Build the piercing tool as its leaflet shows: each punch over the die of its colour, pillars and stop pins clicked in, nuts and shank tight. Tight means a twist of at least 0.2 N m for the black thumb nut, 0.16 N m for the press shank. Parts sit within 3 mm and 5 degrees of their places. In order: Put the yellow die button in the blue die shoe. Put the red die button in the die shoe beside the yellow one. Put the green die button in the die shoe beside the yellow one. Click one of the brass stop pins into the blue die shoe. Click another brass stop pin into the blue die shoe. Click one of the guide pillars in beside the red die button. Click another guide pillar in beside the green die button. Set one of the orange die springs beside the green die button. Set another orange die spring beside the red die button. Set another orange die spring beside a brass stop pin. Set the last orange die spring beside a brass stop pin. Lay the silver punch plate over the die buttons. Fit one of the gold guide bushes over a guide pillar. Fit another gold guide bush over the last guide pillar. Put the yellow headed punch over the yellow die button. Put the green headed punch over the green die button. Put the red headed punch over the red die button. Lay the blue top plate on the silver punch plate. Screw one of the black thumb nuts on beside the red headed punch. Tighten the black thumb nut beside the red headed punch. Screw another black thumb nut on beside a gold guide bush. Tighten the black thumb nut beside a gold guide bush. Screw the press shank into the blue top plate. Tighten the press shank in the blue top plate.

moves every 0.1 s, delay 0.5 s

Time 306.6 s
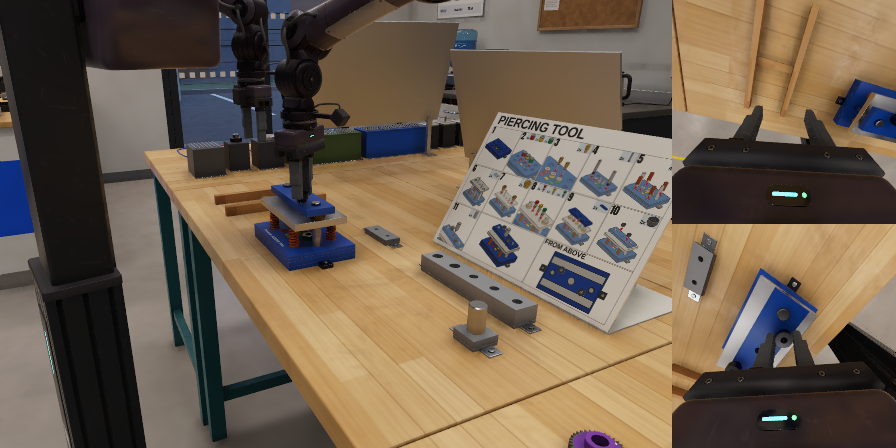C519 R482577492500600500439500421025e533480448 L449563572500600500559500419060e385463593

R499500499500555500510
R500500499500546500509
R500500499501534500500e500506496
R500500499501519500500
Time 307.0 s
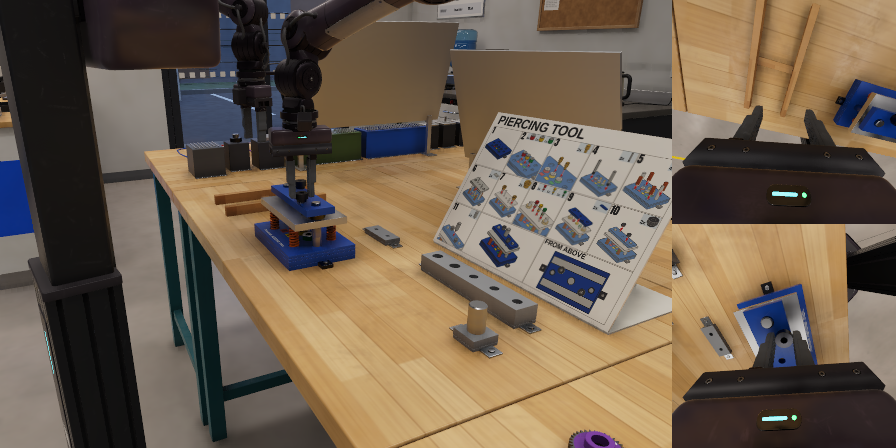C519 R482577492500600500400500506025e533480447 L449563572500600500559500419060e385463593

R500500499500506500500
hold
hold
hold
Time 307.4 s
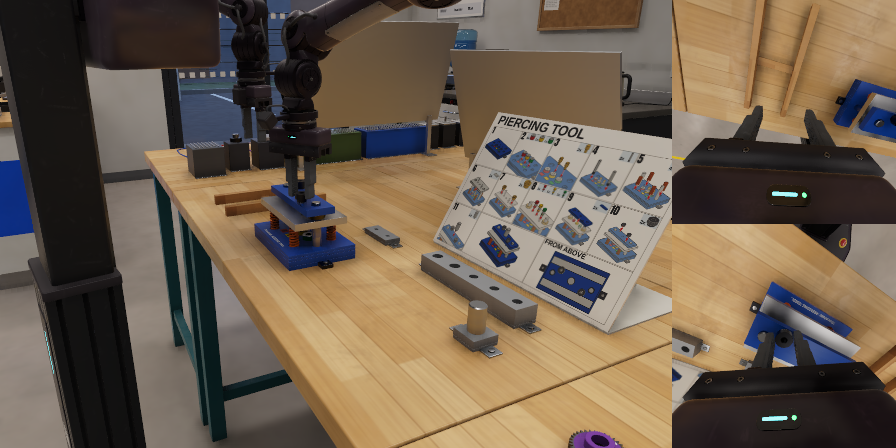C519 R482577492500600500420500560035e533483446 L449564572500600500559500419060e385463593

hold
hold
hold
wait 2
R500500499500477500500
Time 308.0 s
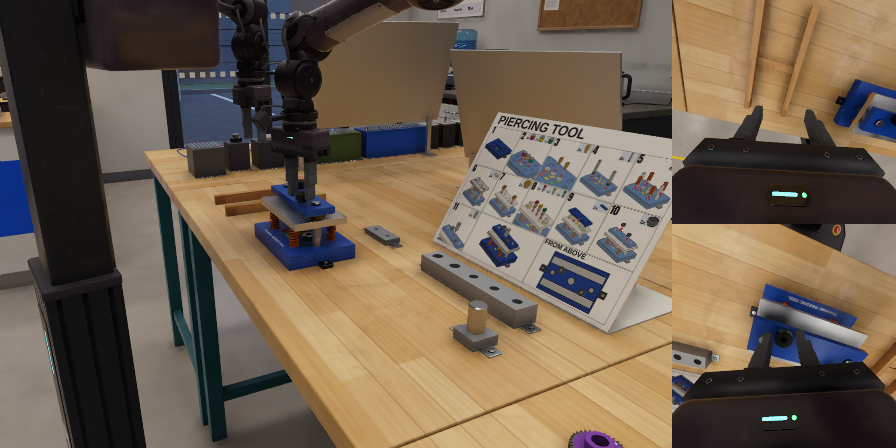C519 R482577492500600500423500564034e533483446 L449563572500600500559500419060e385463593

R500500499500454500500
R500499499500446500500e500487506
R500499499500446500500
R500499499500446500500
R499500498500445500500e500487506
R499500498500445500500
R500499499500445500500
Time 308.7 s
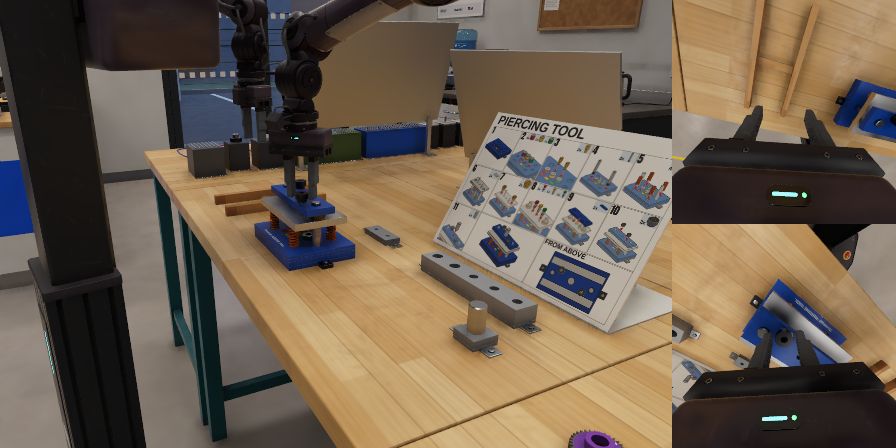C519 R483577493500600500401500515034e533480448 L449563572500600500559500419060e385463593

R500499499500446500500e498486507
R499500498500446500500
R499499498501445500500
R500499498501445500500e496485508
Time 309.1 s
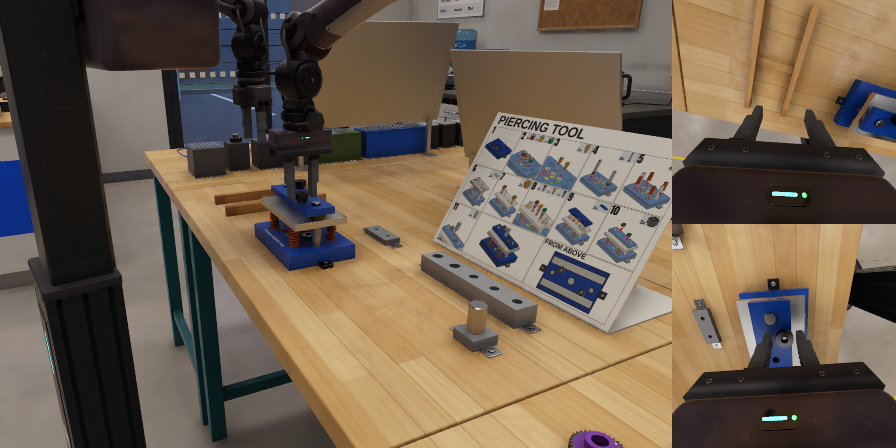C519 R483578493500600500422500437034e533474451 L449564572500600500559500419060e385463593

R500499499500446500500
R500500499500446500500
R500500499500445500500
R500499498500445500500
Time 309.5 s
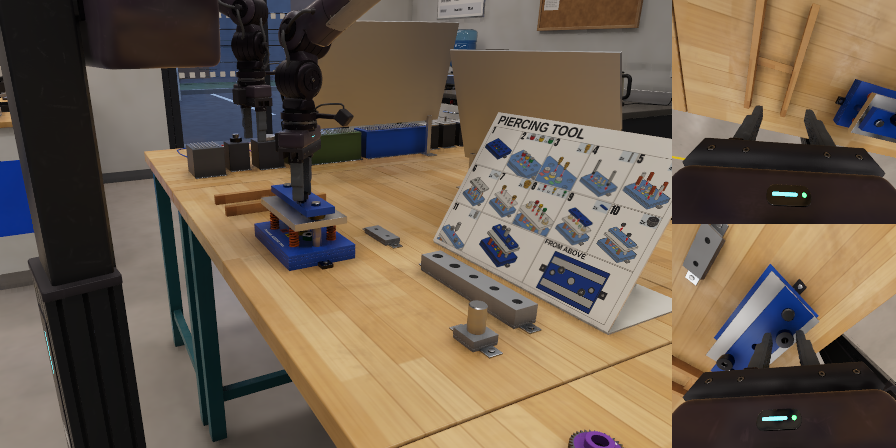C519 R482577493500600500505500400034e532469454 L449564572500600500559500419060e385463593

R500499499500446500500e498495503
R499500499501446500500e500499500
R500500499501445500500e501502498
R500499498500446500500
